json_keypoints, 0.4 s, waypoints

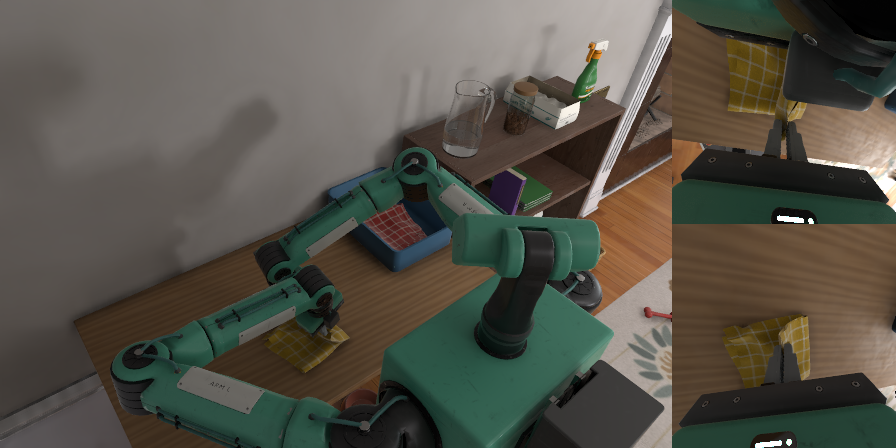R 566 34 86, 4 -27 -96, 19 -94 27, 3. L 458 19 99, 9 -26 -96, 17 -94 28, 8. Base. Camera -176 545 1158, 57 -49 -66, -62 -78 4
{"right": {"points": [561.1, 66.3, 201.4, 564.3, 44.6, 82.9, 568.7, 23.3, 89.1]}, "left": {"points": [446.7, 50.7, 214.5, 460.5, 5.7, 103.2, 455.6, 32.4, 95.4]}, "base": [0.0, 0.0, 0.000]}

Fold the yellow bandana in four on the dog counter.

{"right": {"points": [560.9, 69.6, 198.4, 563.9, 48.1, 79.8, 568.4, 26.1, 86.2]}, "left": {"points": [446.6, 54.5, 211.2, 460.2, 10.4, 99.6, 455.6, 35.3, 92.3]}, "base": [0.0, 1.1, 0.000]}
